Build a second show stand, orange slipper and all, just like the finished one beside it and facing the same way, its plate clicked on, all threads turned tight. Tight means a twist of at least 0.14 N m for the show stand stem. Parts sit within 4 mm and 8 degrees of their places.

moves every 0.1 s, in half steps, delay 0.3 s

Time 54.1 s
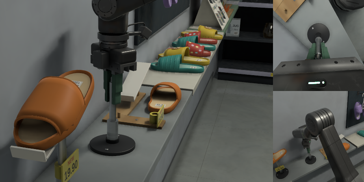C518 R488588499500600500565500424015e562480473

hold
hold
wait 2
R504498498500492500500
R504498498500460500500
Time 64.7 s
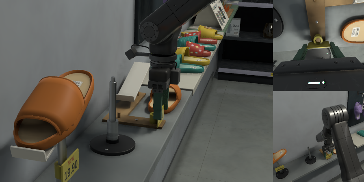C518 R519607532500600500527500596069e567480493

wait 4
R502486500
R500470500
R500452496
R495436489
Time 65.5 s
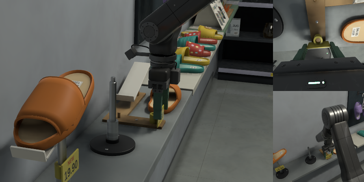C518 R519607532501600500527500596068e567480493

R480424470
R466418452
R457410439
R454404433
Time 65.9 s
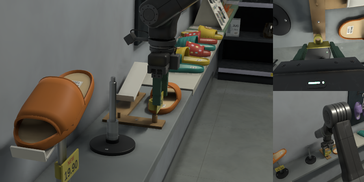C518 R517595530500600500527500596068e572476490

R452402431
R454408433
R454432437
R457458441
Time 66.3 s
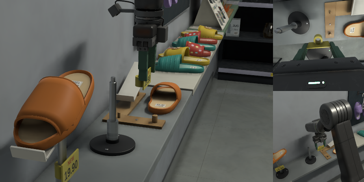C518 R507575517501600500527500596068e577470481

R459482446
R466498454
R480512470
R492518487
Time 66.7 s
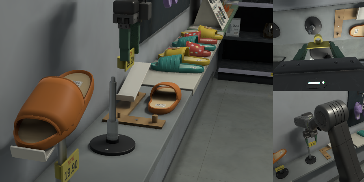C518 R497562503501600500527500596068e578469474

hold
R502502500
hold
hold
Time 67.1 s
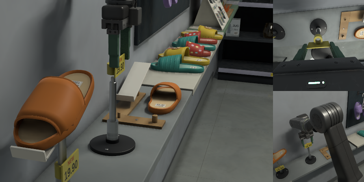C518 R492565498501600500527500596068e574471472

R504508500
R504518502
R504524502
R504530500
R504540498
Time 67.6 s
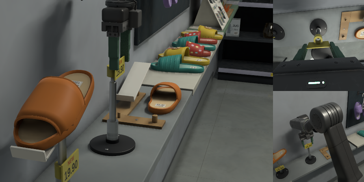C518 R492567498501600500527500596068e573472472

R502552500
R502564500
R504570500
R504560498
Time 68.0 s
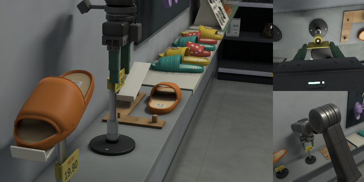C518 R492573498500600500527500596068e571473472

R502544498
R504530500
R504520500
R502510500
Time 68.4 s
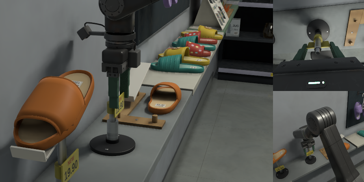C518 R492588498501600499527500596068e565478473

hold
hold
R502498500500500500515
hold
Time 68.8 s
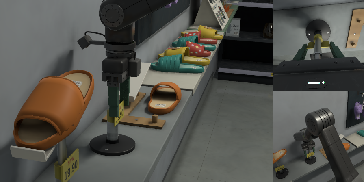C518 R492593498501600500527500596068e562479473

hold
hold
hold
hold
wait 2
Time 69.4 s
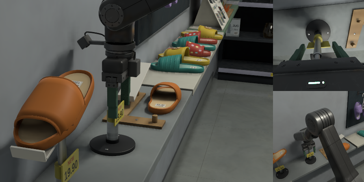C518 R492593498501600500527500596083e562480473

R512490497
R522478495
R534466498500496500500
R543458505500488500500
R542462529500476500500
R537472554500464500500
R533478579500452500500
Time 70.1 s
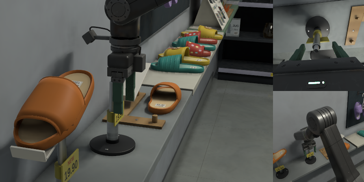C518 R496589498501600500526500597083e567476473

R533478597500444500500
R530480605502438502500
R525484610502436502484
R517490613504436504500
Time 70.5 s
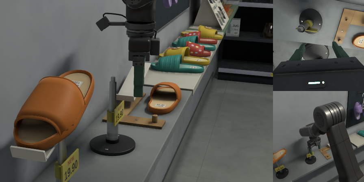C518 R504583509500600500499500600083e574472477

R510500618507436505500
R500504619507436505500
R494508622509438505500
R492510624511438505500
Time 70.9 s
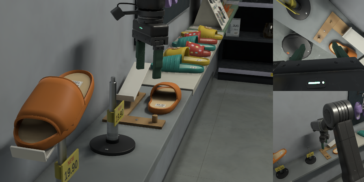C518 R510580534499600500453499588077e576473488

R492512620511440505500
R490518604509450505500
R488526588508462503500
R488534570506478501500
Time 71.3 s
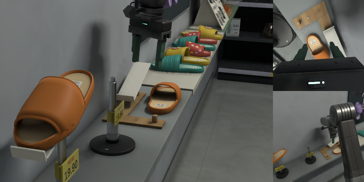C518 R509581561494600504417493556067e572480502

R488540554502490502500
R490534535502496502500
R492524521
R497510508
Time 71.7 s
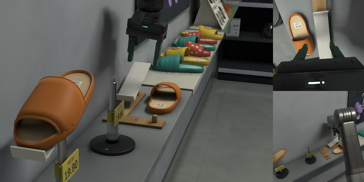C518 R507587582490599506405489529067e568490514

hold
hold
hold
hold
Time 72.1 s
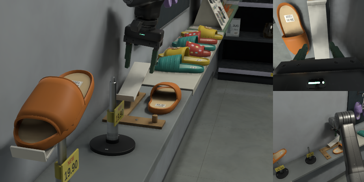C518 R505593588490599507404488527067e565496518

R498506500
R494514503
R490524503
R490528503
R492528501
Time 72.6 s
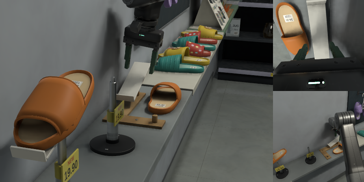C518 R505594588490599507404488527067e564496518

R498524500
R500516500
R500512500
hold
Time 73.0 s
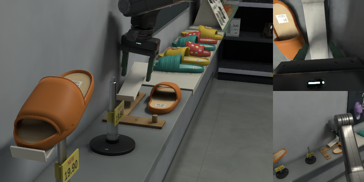C518 R502601589490599507404488527067e562501520

hold
R502498498500500500460
R502498498500500500460
R502498500500500500460
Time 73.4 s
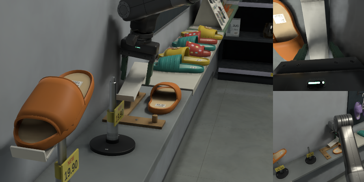C518 R502603589490599507404488527067e561502521

R502498500500500500460
R502498500500500500490
R502498500500500500490
R502498500500500500490
hold
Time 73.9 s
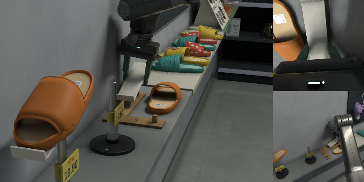C518 R502603589490599507404488527055e561502521

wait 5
R502484500
R504470498
R507452491
R514440482
R518420468
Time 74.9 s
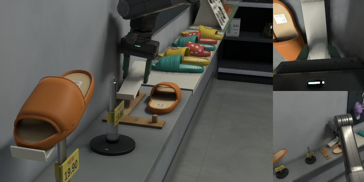C518 R502601589490599507404489527055e561502521

R520410451
R515416426498500500500
R507428403496500500500
R501438387496500500500
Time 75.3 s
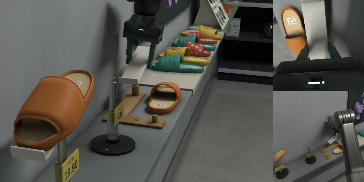C518 R505586584490599507404488527055e566493516

R496444380496500500500
R490452376496500498500
R485460375496498498500
R475474376
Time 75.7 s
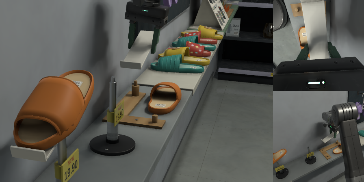C518 R506573565489599506405488527055e574479502

R468484379498500500500
R462492382
R462496384
R463498388
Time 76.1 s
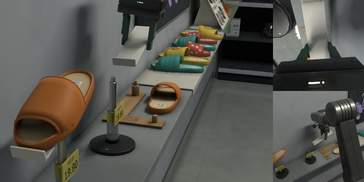C518 R502564538489599504404489527055e579471487

R466500397
R475508422
R484514448
R493520473
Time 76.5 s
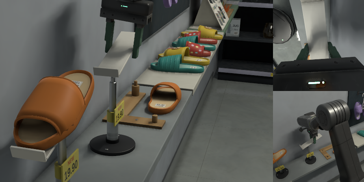C518 R492563509490599504404489527055e578469476

R499520488
R502512498
hold
hold
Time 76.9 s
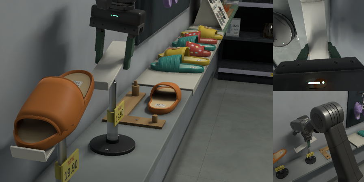C518 R488567499490599503404489527055e575471471

hold
R504502500
R504508498502500502500
R504512498
R504514498
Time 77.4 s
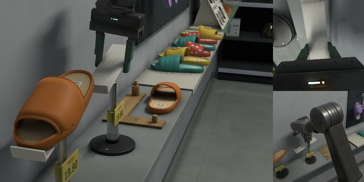C518 R488569499490599503404489527055e574471471

R504514500
R502510498
R502504498
hold
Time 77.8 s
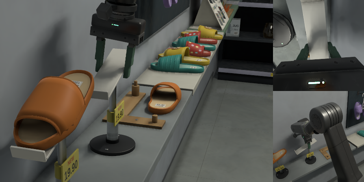C518 R488572499489599504404488527055e573471471

hold
R504508500
R504514500
R502520498
R502526498
R502528498
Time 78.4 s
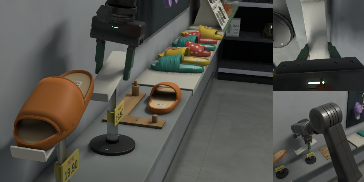C518 R488573499489599504404488527055e573472471

R502526498
R502518498
R504508498
R504500498
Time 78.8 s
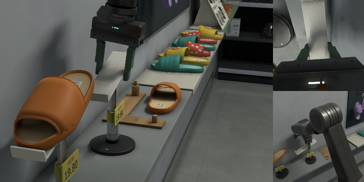C518 R488573499489599504404488527055e572472471

R504492498
R504490498
hold
hold
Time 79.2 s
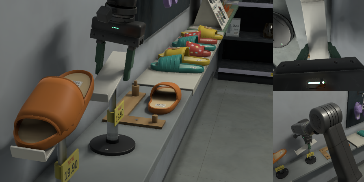C518 R488573499489599504404488527055e573472471

R504490498500500500518
hold
hold
hold
hold
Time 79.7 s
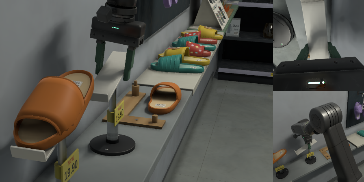C518 R488573499489599504404488527059e573472471

hold
R502498500
hold
hold
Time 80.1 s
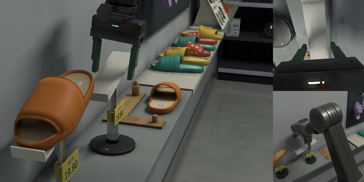C518 R488572499489599504404488527073e573472471

R507488507
R510476517
R516462536
R524454554500500498537
R537464574500500496500
R549482591499500494500
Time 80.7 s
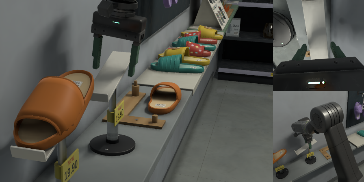C518 R489570501489599504404488527073e574471472

R558502602497498492500
R563514609497498490500
R561524612501498490500
R557532612505498491500
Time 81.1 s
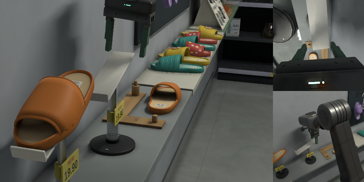C518 R496563517492600503404491527079e579469478

R553540613509500493500
R549548613515500492500
R545556611519498492500
R541562608521498493500
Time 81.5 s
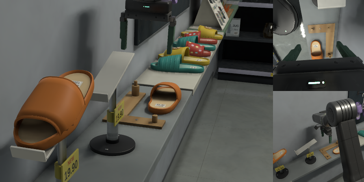C518 R510568542498600502403498525110e578472490

R538564604524498495500
R533562597522498495500
R527558577516500496500
R519554558510500499500
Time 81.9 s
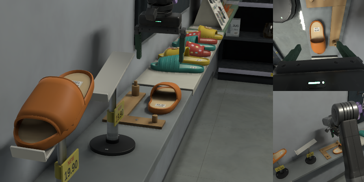C518 R520580567504599514403501525110e575478501

R510540535
R506526519504500500500
R503512508
hold
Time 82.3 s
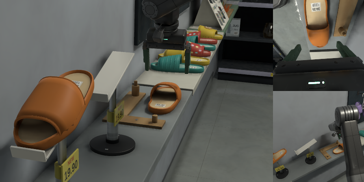C518 R526594585507597525403501524110e571485511

hold
hold
hold
hold
R502500498
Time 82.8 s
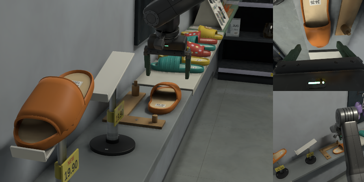C518 R527598588507596527403501524110e570488514

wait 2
R500498498
hold
R502504498
R502516498
R502530498
R500546498
R500552500
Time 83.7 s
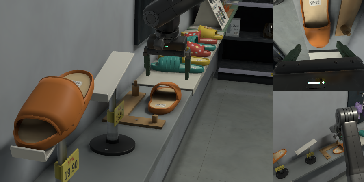C518 R527598588507596527403501524110e570488514

R500550500
R502538498
R502522498
R502510498
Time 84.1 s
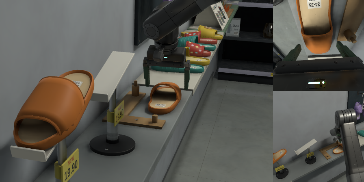C518 R527608588507596527403501524110e567493516

hold
hold
R502498500500500502460
R502498500500500500460
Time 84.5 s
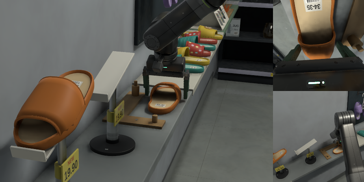C518 R527614588507596527403501524110e565496518

R502498498500500500460
R500498498
R502498498500500500475
hold
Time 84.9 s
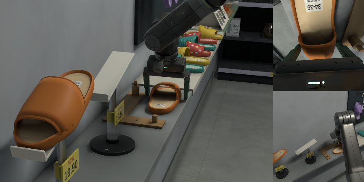C518 R527614588507596527403500524110e565496518

hold
hold
hold
hold
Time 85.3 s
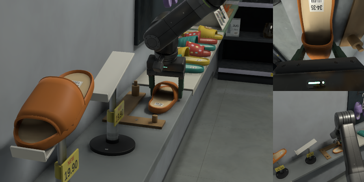C518 R527613587507596527403500524073e565495518

R502488500500500500496
R502472498
R500450496500504502500
R499434490500512504500
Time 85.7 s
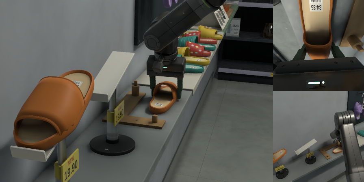C518 R527614587507596527403500524070e565495518

R499428474499528508500
R497428458499544512500
R496430446498556516500
R495434440498566518500
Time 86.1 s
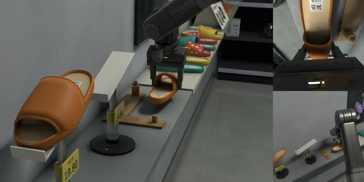C518 R527604587507596526404499528069e568490515

R493434438498570516500
R493434436496570517500
R495432436496572517500
R495432436498572514500
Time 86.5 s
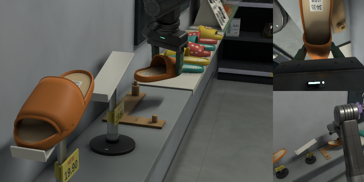C518 R525589576505597523425489565069e574480505

R492436434498572514500
R490438435496572515500
R486444431495572513500
R479452426495572511500
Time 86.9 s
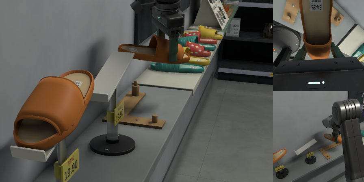C518 R523574562505598519471483594069e580472495

R472462419495572511500
R466472415495572511500
R461480410493572511500
R457486406493572511500
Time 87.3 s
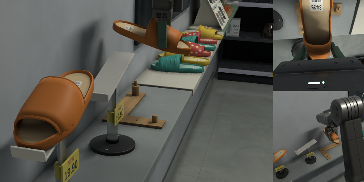C518 R520562546504599514528486595069e585467487

R455488405493572509500
R453488405493572507500
R453488405493572505500
R455490407493570505500
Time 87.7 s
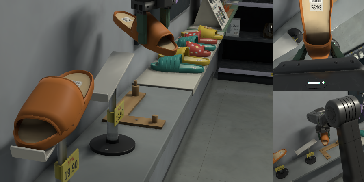C518 R511557527502600508575493566069e585466480

R456498417495564505500
R455506429496554502500
R455516441498544502500
R456524449498536502500
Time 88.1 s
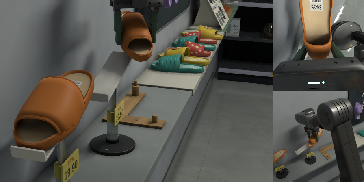C518 R501555508501600503597498524069e581467473

R465526462498526502500
R477528477500518502500
R490528487500510500500
R499522494
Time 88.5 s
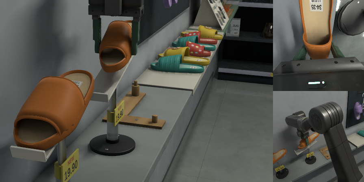C518 R489559492500600500598500481069e574471469

R502512498
hold
hold
hold
